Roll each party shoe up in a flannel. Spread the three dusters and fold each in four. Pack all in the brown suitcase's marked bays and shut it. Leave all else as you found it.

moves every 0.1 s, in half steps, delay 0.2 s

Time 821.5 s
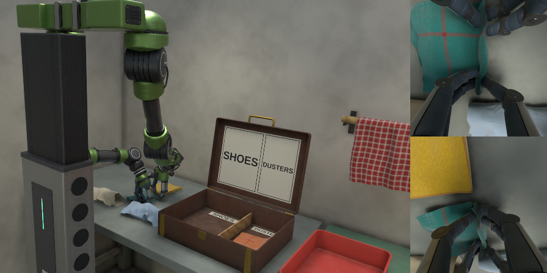C513 R449684679489599492578503437003t500488646i512506648m488510647e458596594 L434685661505599515578506438001t500508646i512491647m488490645e356606608

Rt500514494
Rm500490496
R498500499 L498504496
R497496500 L497498498
R494490501 L496492499
R493478502 L493482502
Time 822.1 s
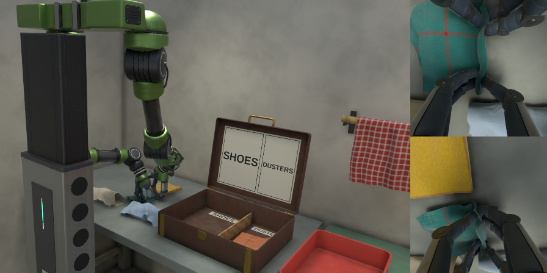C513 R449685679489599492578503437000t500490645i512506647m488508646e458595594 L434685661505599515578506438001t500508646i512491647m488490645e356606608

R492470504 L490472503
R489464504t500510496i500491496m500494497 L489464504
R489464504t500507498i500493497m500496499 L489462504
R492472504 L492474504502500501500
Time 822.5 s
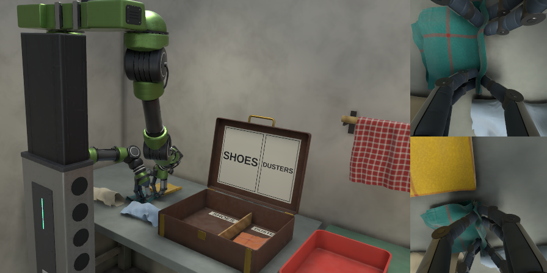C513 R448681680489599492578503437000t500490645i512506647m488508646e457596593 L433682662505599515578505438000t500508646i512491647m488490645e355606607

L494486501
hold
hold
hold
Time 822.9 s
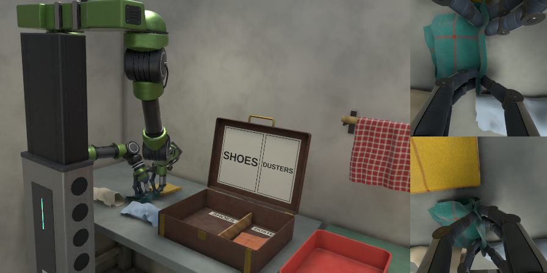C513 R447677681489599492578503437000t500490646i512507647m488508647e457597592 L432677663505599515578506438000t500508646i512491647m488490645e354606606

R500498497
R500488497e500490503 L500490497e502490501
R500474497e500474503 L500474497e502474501
R500454497e500456503 L501454498e502458501
R500440497e500448500 L501440498e502448501
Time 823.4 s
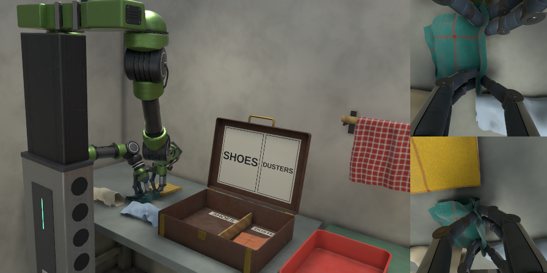C513 R447677681489599492578503437000t500490646i512507647m488508647e457596592 L432677663504599515578506438000t500508646i512491647m488490645e354606606

R500434497e500446500 L500434497e500446500
R500438497e500446500 L500438497e500446500
R501444498e500446503 L500444497e502448501
R500450500e501446506 L498450499e502448501
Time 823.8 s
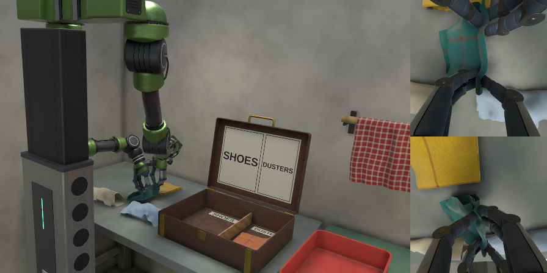C513 R447667681489599492578503437000t500490646i512507647m488508647e457589591 L432668663505599515578506438000t500508646i512491647m488490646e354598606

R500460500e501444508 L498460499e503450502
Re501460508 Le503466502
R500490497
hold
